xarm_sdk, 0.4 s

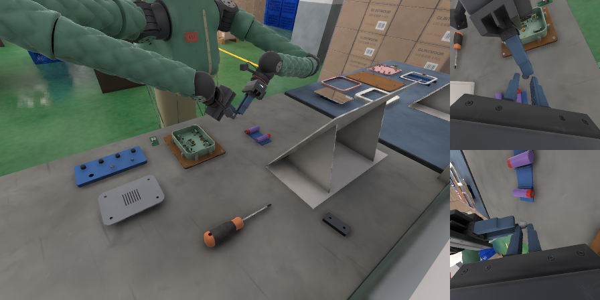R 571 -173 78, 0 71 -71, 0 -71 -71, 12. L 582 -143 85, 0 -71 -71, -79 43 -44, 23. Camera 1042 -679 473, -54 54 -64, 69 72 3
right.set_servo_cartesian([570.6, -172.8, 78.0, -134.9, 0.0, -0.2])
right.set_gripper_position(90)
left.set_servo_cartesian([581.7, -143.3, 85.4, -148.3, -33.9, -137.8])
left.set_gripper_position(178)

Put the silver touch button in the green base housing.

right.set_servo_cartesian([570.5, -172.7, 78.1, -134.9, 0.0, -0.2])
right.set_gripper_position(72)
left.set_servo_cartesian([581.6, -150.9, 78.0, -148.3, -33.9, -137.8])
